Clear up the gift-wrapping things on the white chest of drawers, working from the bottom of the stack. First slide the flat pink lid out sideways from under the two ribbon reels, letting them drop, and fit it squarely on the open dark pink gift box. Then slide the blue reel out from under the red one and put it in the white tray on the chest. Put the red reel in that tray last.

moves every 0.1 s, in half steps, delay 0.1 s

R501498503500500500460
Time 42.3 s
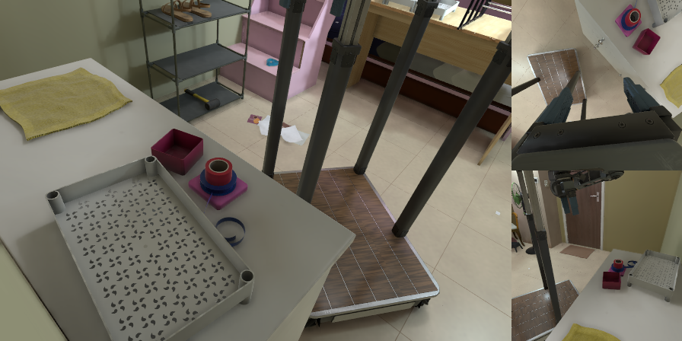C541 R530542415491599486404488474094e575490343

R498506495497502501460
R492518480495506502460
R484534465492510503500
R479550449488516505500
R476562438486518506460
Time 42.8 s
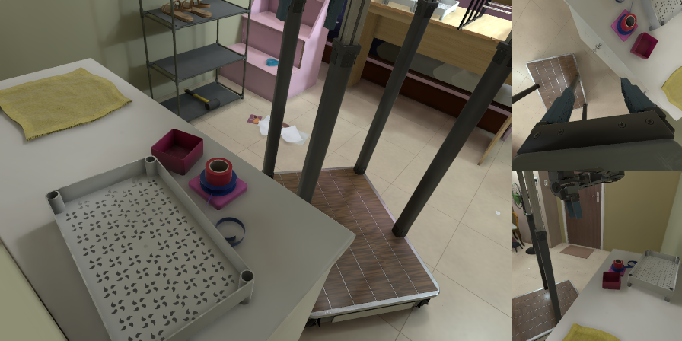C541 R527550407488597481403485483077e577494340

R473566434486520506460e524528474
R473564434486520506460
R473564434486518506460
R471564434484518505460
R470564435484520505460
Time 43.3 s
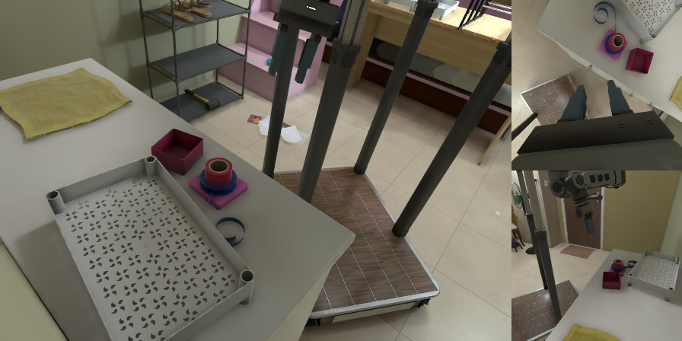C541 R519569389479593470402479503032e583503333

R473564434486520506500e522520484
R473564434486520506500e522524484
R472560436485520508500e522526484
R473560439486518506500e518528487
R479550449488514505500e514526491
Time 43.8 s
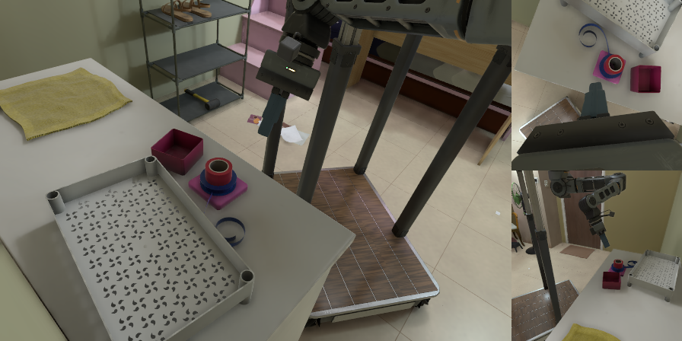C541 R511587370469587462406477524000e589510329

R484536465491512504500e510520494
R490518479e506510496
Re504498497
R500496500499500502500
R501496503
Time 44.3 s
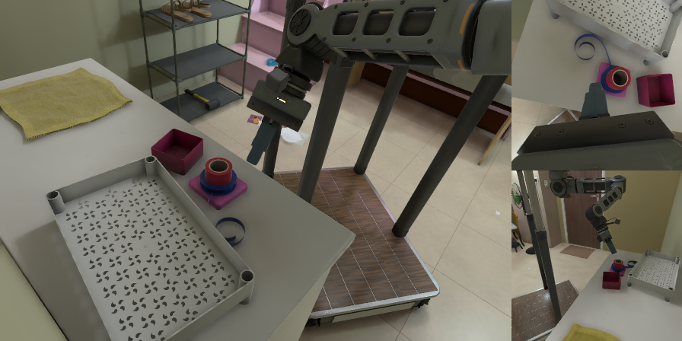C541 R509592364465585461408476530000e590512328

hold
R499506502
R495522497
R491538495
R488546494
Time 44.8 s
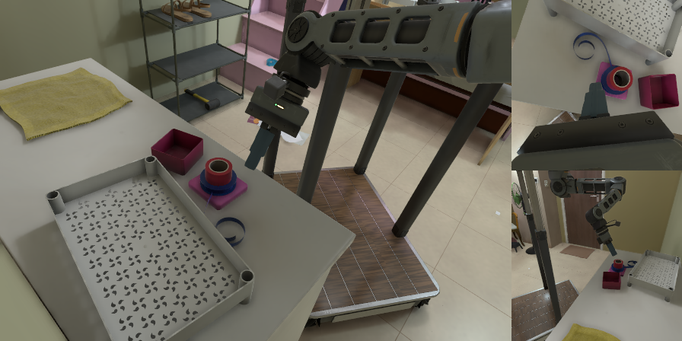C541 R508597364465585461408476530000e590516329

R486540497
R483524503
R488514505
R494510504
R498506504
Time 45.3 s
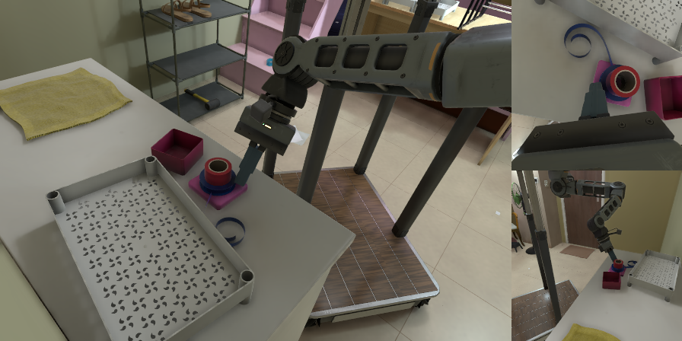C541 R504605363465585460408476530000e587522330

hold
R501498503
hold
hold
R501500503
R501502503
R501504503
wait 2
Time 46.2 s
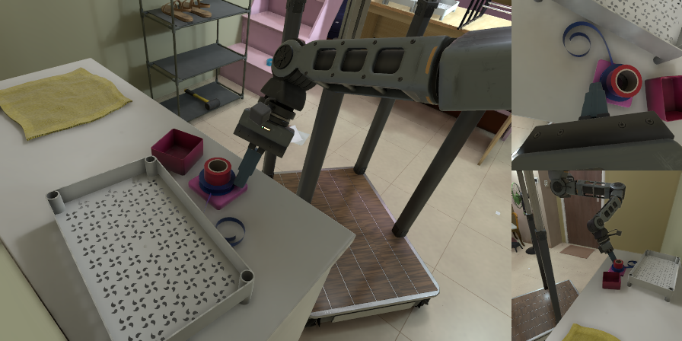C541 R504606363464585460408475530000e587523331

R494502504501500498526
R488502505
R483502507
R485500508
R487502507
R493502505
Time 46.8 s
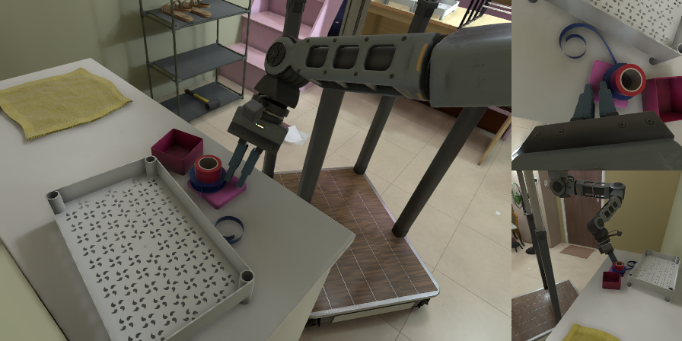C541 R500605365465585460408476530023e584523332

R501494503
R502488501500502500474
R502488501e505488496
Re501490498
R501494503
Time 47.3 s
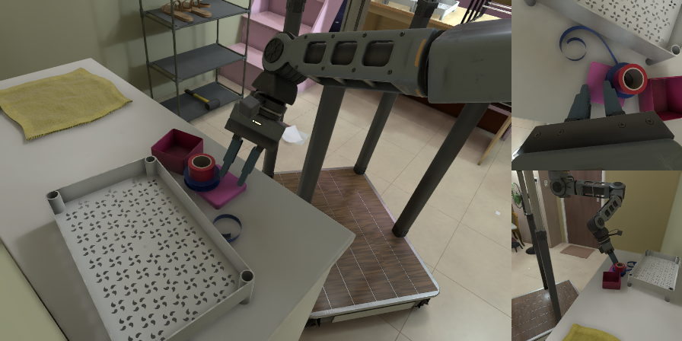C541 R500604365465585461408476531020e584521332

hold
hold
R499498502
R489504499
R479512498
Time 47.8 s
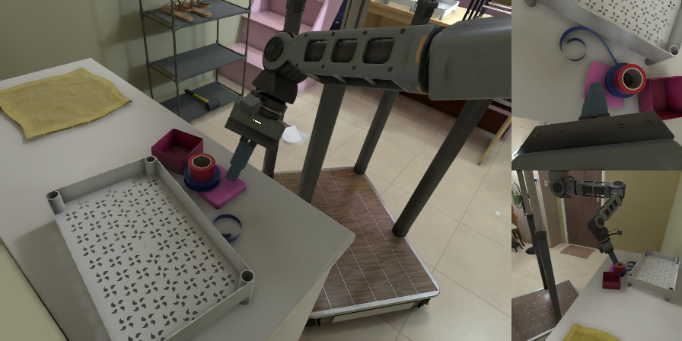C541 R500604365465585461408476531000e583521333

R485512499
R498508499
R510506498
R521504495500498500524
R530504490500498500500
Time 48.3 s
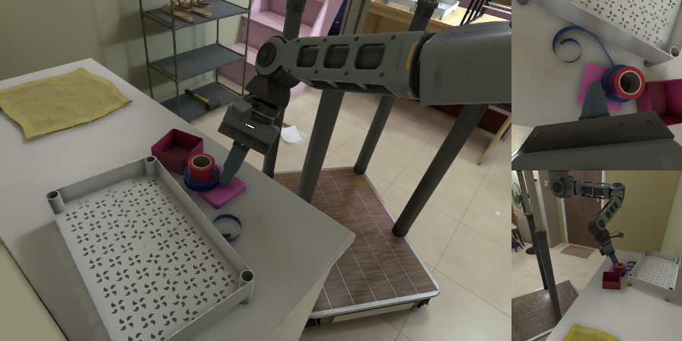C541 R498606364464585461408476531000e583523333

R532504490499500497539
R529504492497500489500
R527506491495500479540
R524508492495500479539
R526508493495498484540e490490506
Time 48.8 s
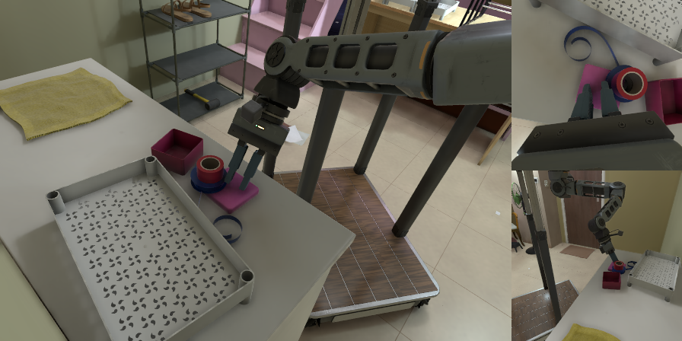C541 R503605362470586459407483532028e584520332

R525508495495498488535e494490499
R523508494497500492540
R523508494499500493500
R522508493499498493534
R519508494
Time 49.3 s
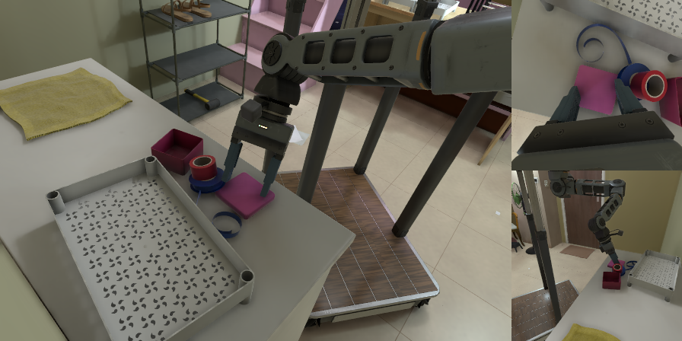C541 R507605361478587456406492532073e583518333

R518508496499500497500
R513508497499500497500
R507504499499500497500
R507488499
R511470497500502500500
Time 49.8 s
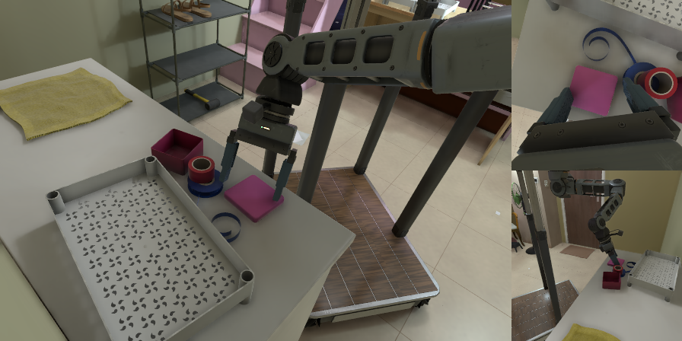C541 R509605360481587455405495532094e584517332

R513458497500512500500
R513460500498522499500
R513472500497528496500e525464486
R513484502497532496500e524470488
R512490499497534496500e527476487
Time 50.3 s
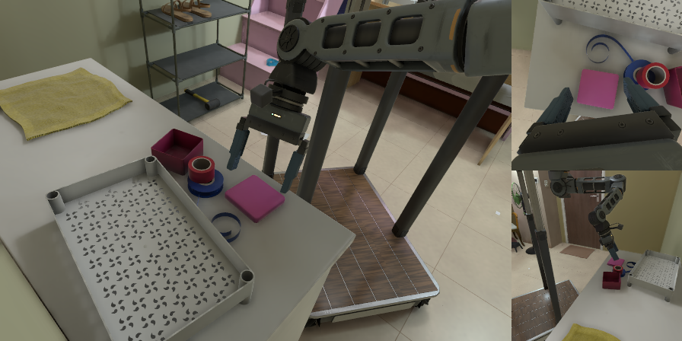C541 R512597359474587458412497548094e590509329

R511490501497530496500
R508492502499522497500
R506494501501516498500
R504496500500508500500
hold
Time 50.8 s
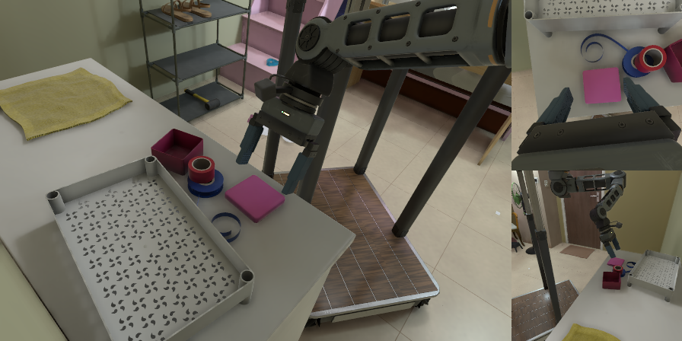C541 R515596359468588464425500566094e595506327

hold
R499496502
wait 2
R501496503
R501494503
hold
R501496503
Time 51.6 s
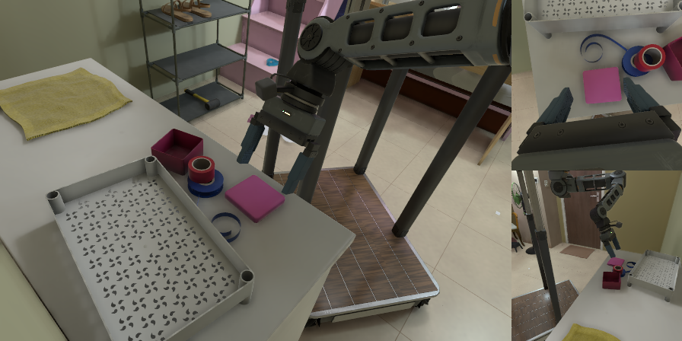C541 R514595359468587464425500566094e595506327

hold
hold
R495512502498504499500
R487530503498506499500
R486542502500506500500
R487544500500506500500
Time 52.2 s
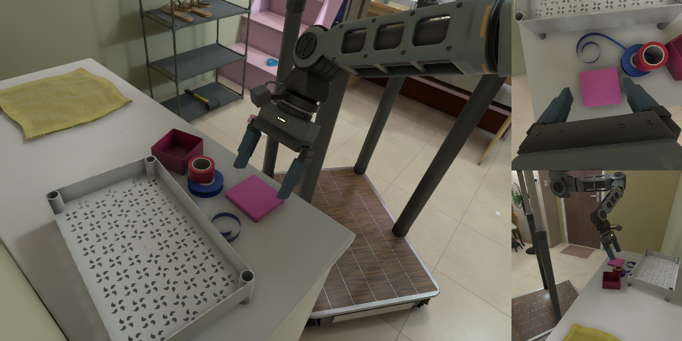C541 R512602359467587464427500569094e593510327

R491538500
R496528500e495518502
R500514500e497504501
hold
hold
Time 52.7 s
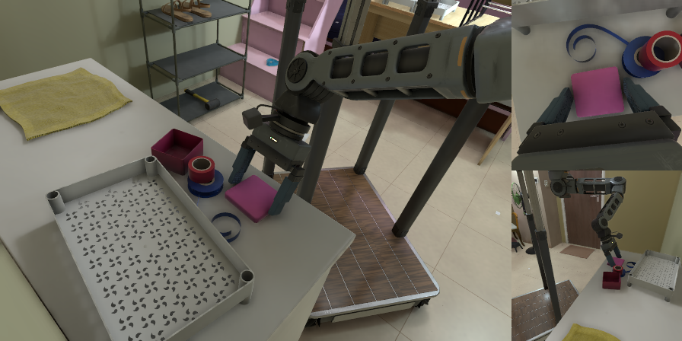C541 R511609359466587465428501570094e591514328

R499496502500500500497
R499496502500500500496
hold
hold
R502496501499500502497
hold
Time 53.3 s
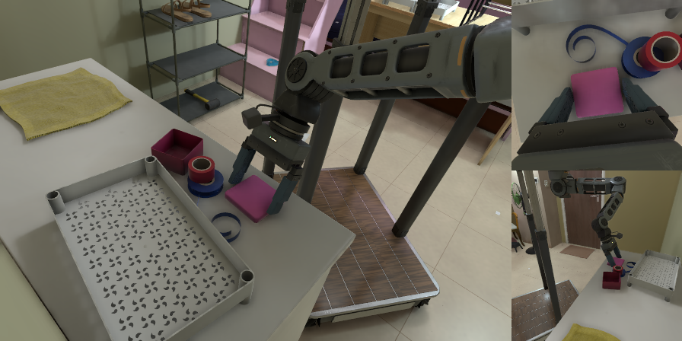C541 R511608359466587465428500570087e591514328

R501496503500500500497
hold
hold
hold
R502476501
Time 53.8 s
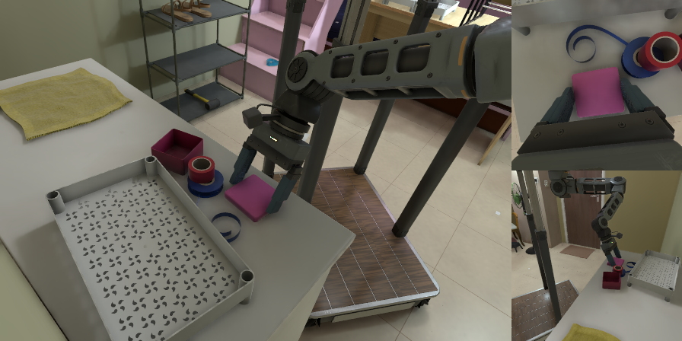C541 R511608359466587465428500570085e591514328

R501452503
R497428505500506500500
R491420509500512500500
R482444513500522500500
R472478519500532500500e497478505
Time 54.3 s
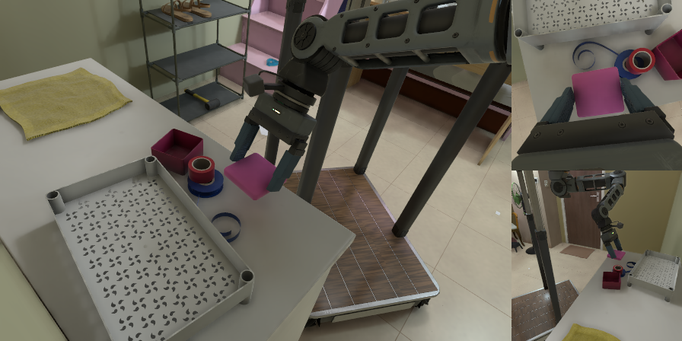C541 R508593360463587468435500576085e594504327

R468496522500534500500
R470498523500536500500
R472498524500536500500
R472498524499536502500
R471498526501536503500
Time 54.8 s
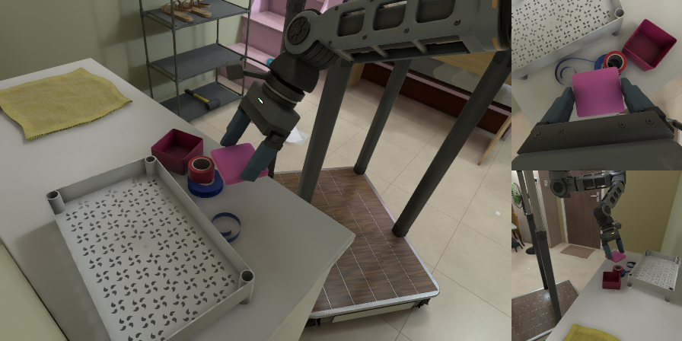C541 R500593366454587482464501593085e592502329

R472498524502536501500
R472496524500536500500e489488508
R472496524500536500500e486486511
R472496524500536500500e486494509
R475498523500536500500e486494509
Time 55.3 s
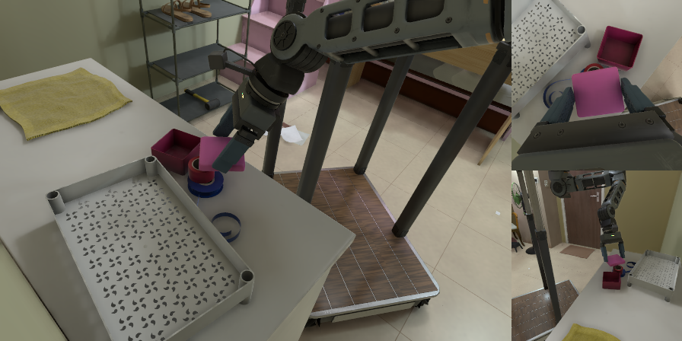C541 R492593372451587499498500600085e589500331

R475498523500536500500e483494511
R474498525500536500500e483496511
R474496525502536501500e484504510
R476496521502534501500
R482498518500526500500
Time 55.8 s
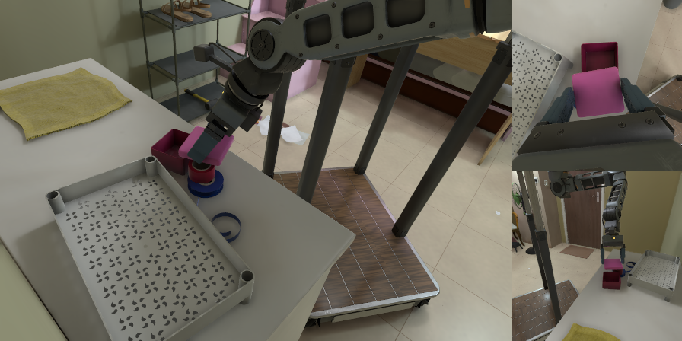C541 R485593378454587515531500595085e584501333

R488498514499518502500
R495496509499510502500
hold
hold
hold
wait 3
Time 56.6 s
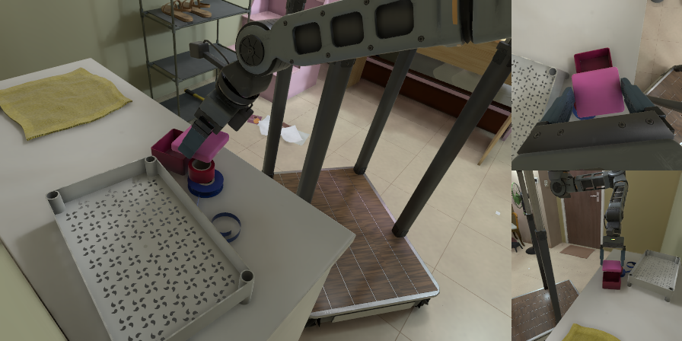C541 R483594379455587519539500592085e583503334

R502498501
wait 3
R489494508498500504500
R474494516496500507500e478494516
R461492523495500511500
R455492526493498514500
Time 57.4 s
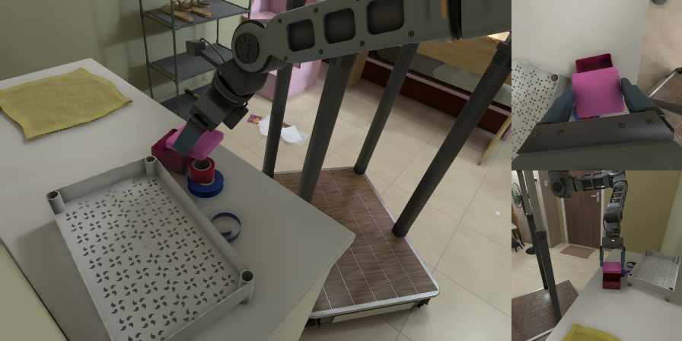C541 R478593382450585517539504592085e579503336

R464502522495498513500
R478510513498500508500
R490512506498500504500
R498512504
R502508501
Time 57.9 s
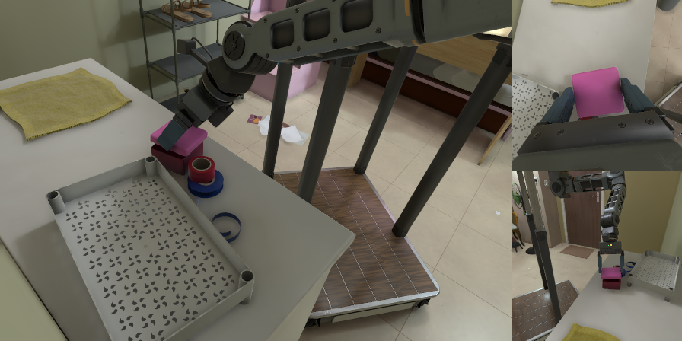C541 R472596385445582514538509592085e575506339

R500502500
R496498500
R496498500
R496500500503500495500
R496502500504500488500e487496511
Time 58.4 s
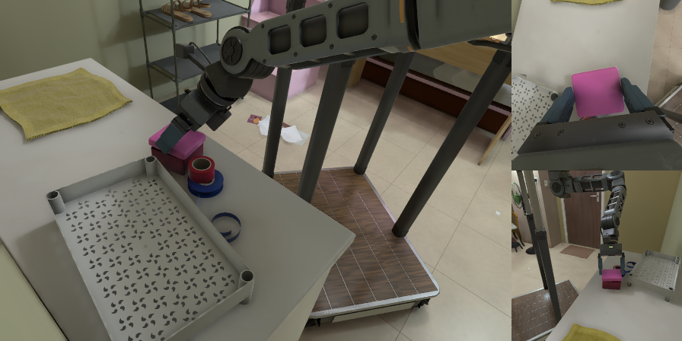C541 R471597384446583515538508592085e575507339

R496504500505500487500
R497504501505500487500
R498504504505500491500e493510505
R495504504504502493500e492508507
R490502506e488510510
